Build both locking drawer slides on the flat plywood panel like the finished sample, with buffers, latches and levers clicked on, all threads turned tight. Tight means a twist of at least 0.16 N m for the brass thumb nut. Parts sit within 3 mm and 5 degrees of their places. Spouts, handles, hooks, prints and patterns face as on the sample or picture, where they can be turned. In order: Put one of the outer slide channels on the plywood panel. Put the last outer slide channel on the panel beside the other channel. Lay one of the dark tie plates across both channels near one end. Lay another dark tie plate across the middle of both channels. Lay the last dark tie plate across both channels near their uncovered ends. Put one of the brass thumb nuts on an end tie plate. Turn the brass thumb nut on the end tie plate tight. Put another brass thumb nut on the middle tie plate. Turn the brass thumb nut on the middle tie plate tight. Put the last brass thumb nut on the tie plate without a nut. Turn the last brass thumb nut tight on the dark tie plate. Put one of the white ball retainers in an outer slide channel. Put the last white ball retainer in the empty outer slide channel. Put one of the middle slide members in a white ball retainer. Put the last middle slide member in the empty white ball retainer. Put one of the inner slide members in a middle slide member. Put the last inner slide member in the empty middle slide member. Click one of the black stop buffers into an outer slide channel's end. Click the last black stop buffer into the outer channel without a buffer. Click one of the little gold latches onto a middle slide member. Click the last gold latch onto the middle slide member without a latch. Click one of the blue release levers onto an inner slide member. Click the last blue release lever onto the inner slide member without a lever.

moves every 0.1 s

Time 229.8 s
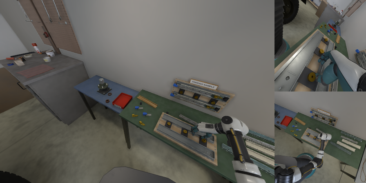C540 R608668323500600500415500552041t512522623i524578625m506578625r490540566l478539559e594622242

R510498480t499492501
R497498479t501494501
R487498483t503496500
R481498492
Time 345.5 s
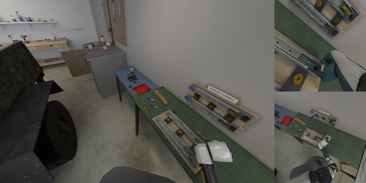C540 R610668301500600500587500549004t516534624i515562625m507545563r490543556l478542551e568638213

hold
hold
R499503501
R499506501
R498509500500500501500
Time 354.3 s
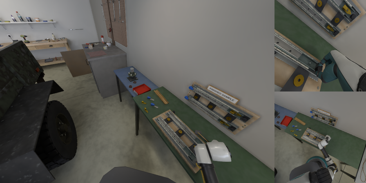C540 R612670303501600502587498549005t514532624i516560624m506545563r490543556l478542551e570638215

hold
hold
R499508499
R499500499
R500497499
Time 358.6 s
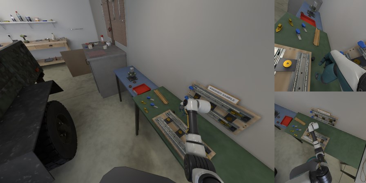C540 R587656367500600500490500599015t515526624i515568626m507543575r490540566l479539559e561626270

R483498546500477500500
R486498536500482500500
R491498523501488500500
R494499511501493500500
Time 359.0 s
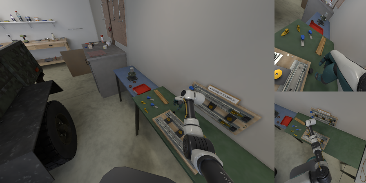C540 R582656380500600500468500595015t515526624i515568626m507543575r490540566l479539559e561612284

hold
hold
hold
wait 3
R500498498
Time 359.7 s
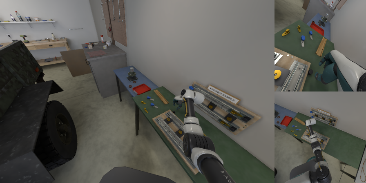C540 R582656381500600500466500594015t515526624i515568626m507543575r490540566l479539559e561610286

hold
hold
hold
R497505498t500501500i500498500
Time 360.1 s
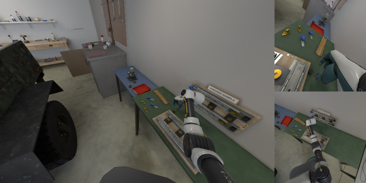C540 R582656381500600500467500594015t515526624i515568626m507543575r490540566l479539559e561611286

R497513498i500499500
R497524498
R499529499
R499528499
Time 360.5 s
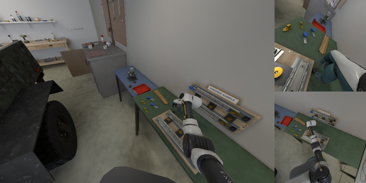C540 R582665380500600500466500594014t515527624i515567626m507543575r490540566l479539559e561611286

R499523499
R498515499
R498509499
R499503499500500500500
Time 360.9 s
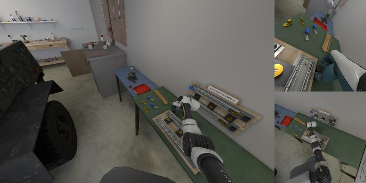C540 R581673380500600500466500594014t515527624i515567626m507543575r490540566l479539559e561610286

hold
hold
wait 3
Rt500505500i500494500
hold
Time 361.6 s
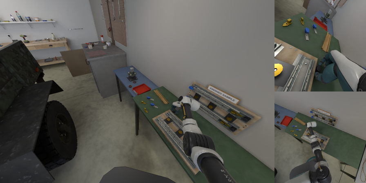C540 R582673380500600500467500594013t515527624i515566626m507543575r490540566l479539559e561609287

Ri500494500
Rt500501500i501495500
Rt501511497i502487496m500500498r500500499l500500499
Rt502524491i504476489m500500497r500500497l501500497
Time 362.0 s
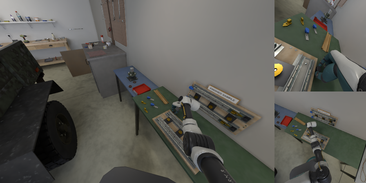C540 R582673380500600500467500594008t515530625i515562626m507543575r490540566l479539559e561609287

Rt504534485i506468483m500500497
Ri506470484m500500497r500500497
Rm500500497r500500497l501500498
Ri506469485m500500497l501500498
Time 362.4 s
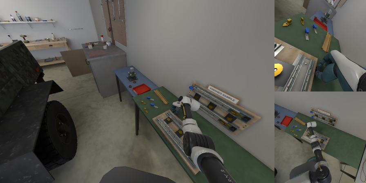C540 R582673380500600500467500594005t515532624i516560625m507543570r490540562l479539556e561609287

R498493499m500500497r500500497l500500498
R498486499m500500497r500500497l500500498
R499475498
R499463497500501500500i506468484m500500497r500501497l500501498
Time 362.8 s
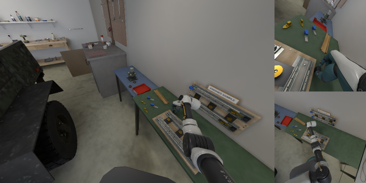C540 R581670380500600500466500594005t514532624i516560626m507544567r490540559l479539554e561611286

R501460489500503500500
R503467477500507500500t505531486m500500497
R506481460499512500500
R508491448499516500500m500501498r499501499l500501499
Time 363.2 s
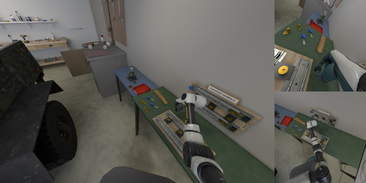C540 R583656372500600500475500597005t515532624i516560626m507544564r490541557l479540552e561620277

R510497442500518500500
R510499440500519500500
R510499441500518501500r500502499l500501499
R510499441499518501500
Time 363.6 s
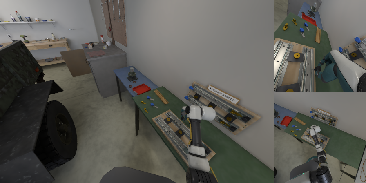C540 R587656353500600501496499600005t515532624i516560626m507545563r490542556l478541551e561633256

R510500441499518500500
R510500440499519500500
R509499443499518500500
R508499449499516500500
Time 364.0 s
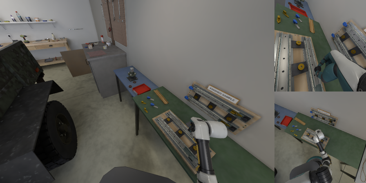C540 R592656328500600501524500597005t515532624i516560626m507545563r490543556l478542551e565639234

R507499459499513500500
R504499473500509500500
R502499486t506531486
hold
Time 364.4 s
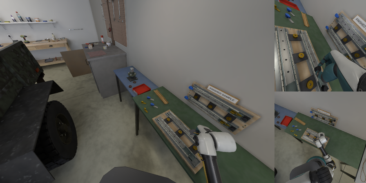C540 R594656316500600501537499593005t515532624i516560626m507545563r490543556l478542550e568638222

R499499500499500500500
R499499501
hold
B500500499
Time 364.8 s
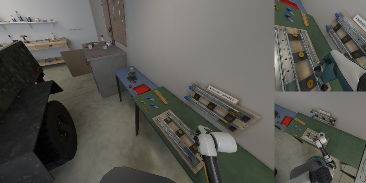C540 R594656315500600500537500593005t516532624i516560626m507545563r490543556l478542550e569638221

B501504493
B504511483
B508520470
B511528457
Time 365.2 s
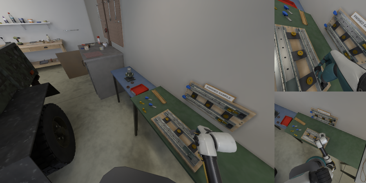C540 R593656316499600500537500593005t516532624i516560626m507545563r490543556l478542550e566639223

B514534446
B517540437
B519544430
B520546425
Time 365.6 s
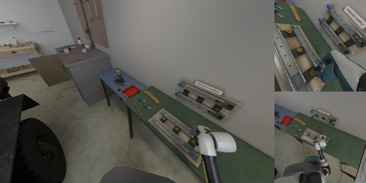C540 R594656316500600500537500593005t516532624i516560626m507545563r490543556l478542550e568639222

B521548422
B521548423
B521547425
B520545427
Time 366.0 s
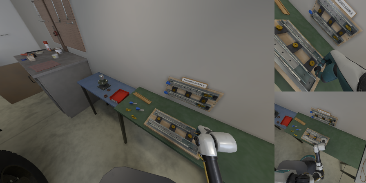C540 R594656316500600500537500593005t516532624i516560626m507545563r490543556l478542551e569638222

B517540435
B515536443
B512530453
B509523464
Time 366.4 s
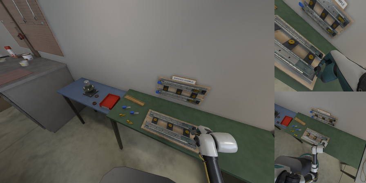C540 R595656315500600500537500593005t516532624i516560626m507545563r490543556l478542550e569638220

B506515475
B503507489
hold
hold
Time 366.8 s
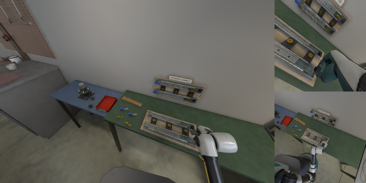C540 R595656315500600500537500593005t516532624i516560626m507545563r490543556l478542550e571638220

hold
hold
hold
hold
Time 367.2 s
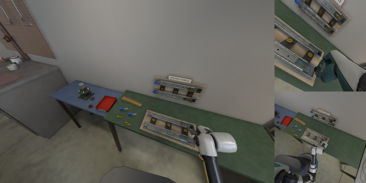C540 R594656316500600500537500593005t516532624i516560626m507545563r490543556l478542550e569638221

hold
hold
hold
hold
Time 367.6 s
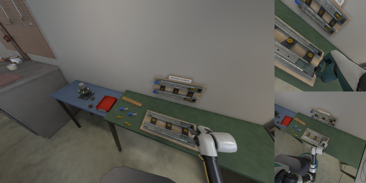C540 R594656315500600500537500593005t516532624i516560626m507545563r490543556l478542550e569638221

R499505500
R500511500
R500517500
R499518500
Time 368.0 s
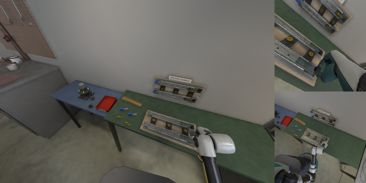C540 R594660315500600500537500593005t516532624i516560626m507545563r490543556l478542550e568639220

R499514500
R499509500
hold
hold
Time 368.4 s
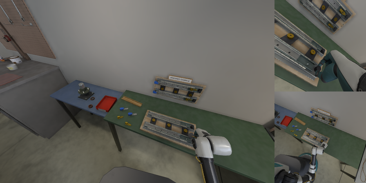C540 R594664315500600500537500593005t516532624i516560626m507545563r490543556l478542550e566639219

R499499501
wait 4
R499499501
hold
hold
R499498501
hold
hold
R498499500500501500500
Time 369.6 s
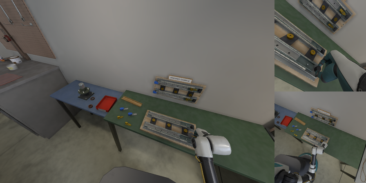C540 R594665316500600500537500593005t516532624i516560626m507545563r490543556l478542550e566639219

hold
R498501500
R499503500
R499505500
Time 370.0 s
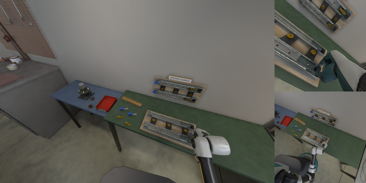C540 R594665316500600500537500593005t516532624i516560626m507545563r490543556l478542550e565639219

R499505500
R499504500
R499502501
R499501501500500499500
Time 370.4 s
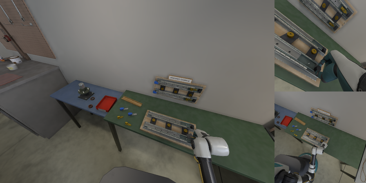C540 R594667316500600500537500593005t516532624i516560626m507545563r490543556l478542550e565639219

hold
hold
hold
R499502500
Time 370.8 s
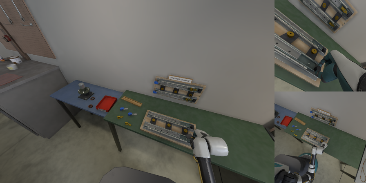C540 R594668316500600500537500593005t516532624i516560626m507545563r490543556l478542550e564640219

R499506500
R499508500
R499511500
R499514500
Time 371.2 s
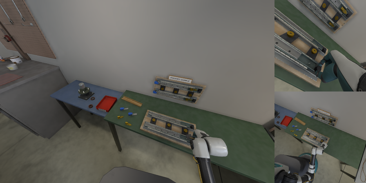C540 R595668317501600501537498593006t516532624i516560625m507545563r490543556l478542550e564640220

R499516500t503532486
R499519500
R499521500
hold
